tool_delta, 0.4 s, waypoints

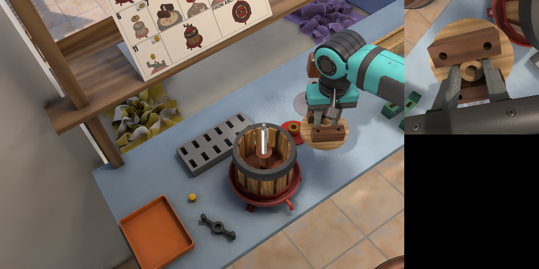R 213 785 591, -1 100 -1, -100 -1 1, 31. Camera 989, -11 80 59, 99 13 0

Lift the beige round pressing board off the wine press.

R492474611500500523469
